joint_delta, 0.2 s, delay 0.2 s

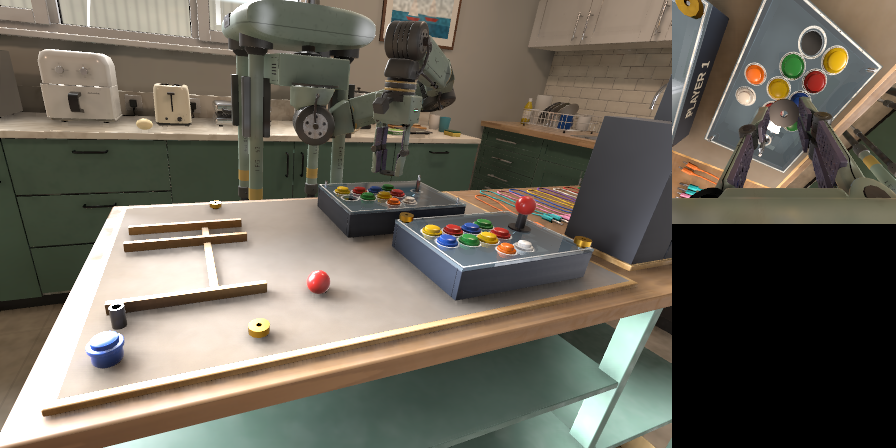R joints -78 106 63 125 61 102 5, 558 64 133, 0 -1 -100, -85 -52 1, 36. Torso joints 607. Base. Camera 1235 -357 305, -85 38 -38, 38 92 8

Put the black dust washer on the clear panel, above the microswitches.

R380506515465513508885491 B500500500
